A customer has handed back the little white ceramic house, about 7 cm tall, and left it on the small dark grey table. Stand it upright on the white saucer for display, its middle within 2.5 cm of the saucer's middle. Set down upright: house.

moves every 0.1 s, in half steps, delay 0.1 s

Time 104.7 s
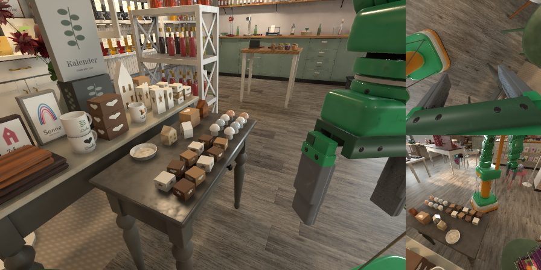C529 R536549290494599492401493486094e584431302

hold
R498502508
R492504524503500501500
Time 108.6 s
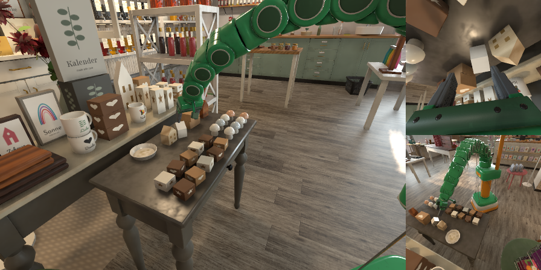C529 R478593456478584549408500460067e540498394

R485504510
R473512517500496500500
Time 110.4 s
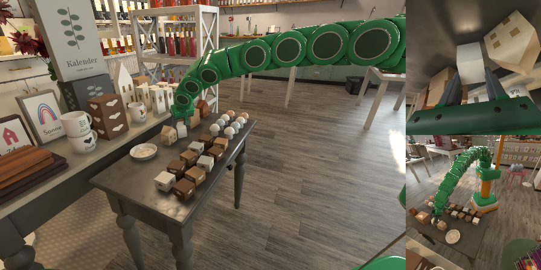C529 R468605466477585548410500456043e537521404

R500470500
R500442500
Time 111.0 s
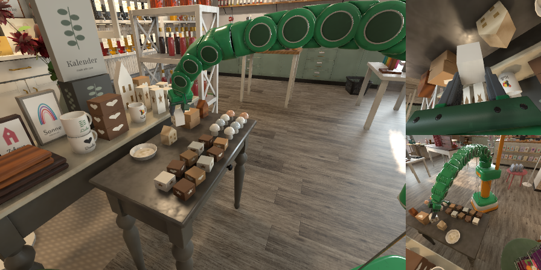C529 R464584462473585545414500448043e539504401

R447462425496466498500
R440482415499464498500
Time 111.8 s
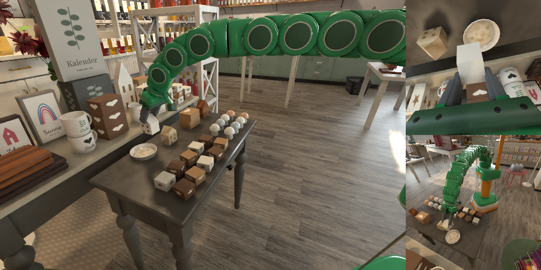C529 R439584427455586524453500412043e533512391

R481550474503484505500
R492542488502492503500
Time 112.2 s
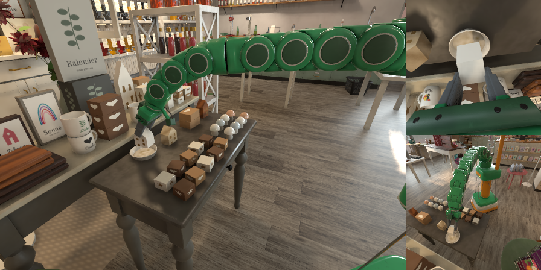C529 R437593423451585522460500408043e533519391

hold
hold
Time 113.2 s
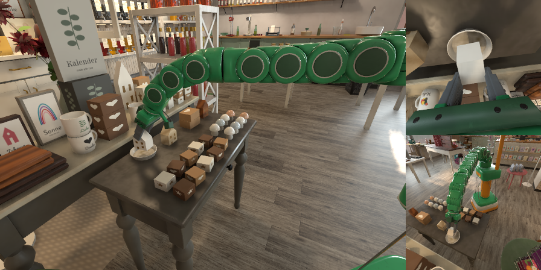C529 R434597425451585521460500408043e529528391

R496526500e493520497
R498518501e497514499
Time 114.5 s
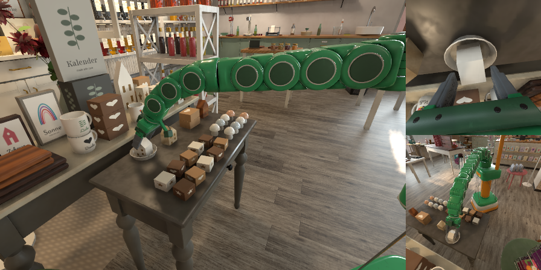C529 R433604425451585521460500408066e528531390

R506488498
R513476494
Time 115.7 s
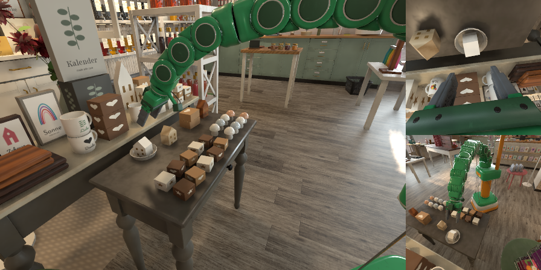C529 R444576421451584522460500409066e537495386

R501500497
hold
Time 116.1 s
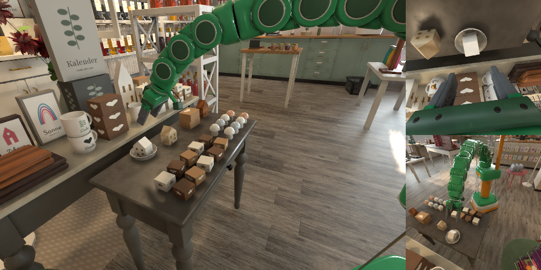C529 R444576420451585522460500409066e537495386

hold
hold
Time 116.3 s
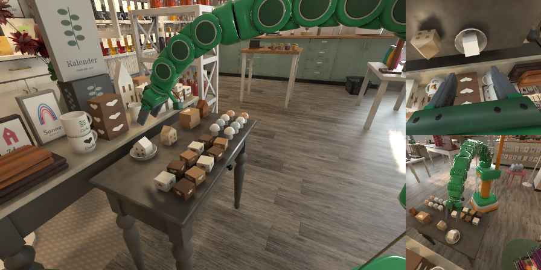C529 R444576420451585522460500409066e537495386

hold
hold
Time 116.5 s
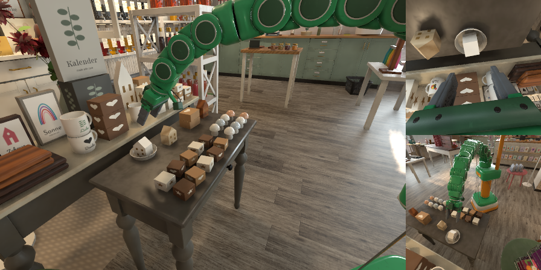C529 R444576420451585522460500409066e537495386

done
